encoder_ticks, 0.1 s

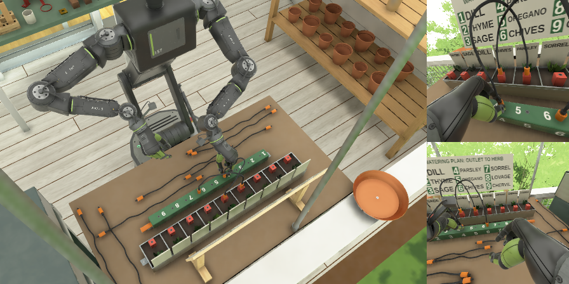R joints 82 76 -106 134 22 -47 125, 443 -213 955, 26 56 -79, 91 -42 0, 15, tips 15 26 125, 15 68 125, 7 43 74, -10 40 66, -21 40 59. L joints 64 5 -85 73 15 -74 117, 608 -52 867, 31 -30 -90, -84 -53 -11, 0, tips 19 -37 124, 16 -58 126, 6 -45 62, -10 -42 56, -22 -41 51. Torso joints 443. Base. Camera 1137 -503 2206, -43 31 -85, 55 83 3
2986,2909,844,3568,2294,1512,3472,15,15,26,125,15,68,125,7,43,74,-10,40,66,-21,40,59,2776,2106,1076,2878,2223,1204,3384,0,19,-37,124,16,-58,126,6,-45,62,-10,-42,56,-22,-41,51,443,0,0,2048

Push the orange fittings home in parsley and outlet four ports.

2986,2909,844,3567,2295,1513,3471,15,15,26,125,15,68,126,7,43,74,-10,41,66,-21,40,59,2774,2105,1075,2874,2224,1207,3384,0,18,-75,103,25,-18,100,6,-45,62,-11,-43,56,-21,-41,51,442,0,0,2048
